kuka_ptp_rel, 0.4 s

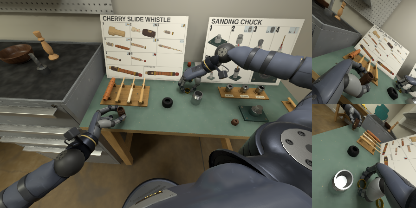R joints 82 87 -91 105 115 -54 -51, 448 -380 875, 0 0 -100, 53 85 0, 24, tips 15 27 124, 24 66 125, 6 67 125, -10 40 61, -21 40 55. L joints 39 45 -75 130 -13 -38 145, 434 -32 910, 12 -95 -28, -99 -12 0, 24, tips 15 -27 124, 24 -66 125, 6 -67 125, -10 -42 56, -22 -42 51. Torso joints 627. Base. Camera 117 -34 1331, 55 -28 -79, -45 -89 0

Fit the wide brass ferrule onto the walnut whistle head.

R: PTP_REL {A1 1.13, A2 0.33, A3 1.43, A4 0.93, A5 -0.41, A6 -1.95, A7 1.91}
R: GRIP(9.1)
R: SET_index({index_x -0.1, index_y -0.9, index_z 0.1})
R: SET_middle({middle_x 0.0, middle_y -2.0, middle_z -0.8})
R: SET_ring({ring_x 0.1, ring_y 0.0, ring_z -2.4})
R: SET_little({little_x -0.6, little_y -0.1, little_z -1.6})
L: PTP_REL {A1 -0.08, A2 0.10, A3 0.04, A4 0.10, A5 -0.08, A6 0.03, A7 0.04}
L: GRIP(9.4)
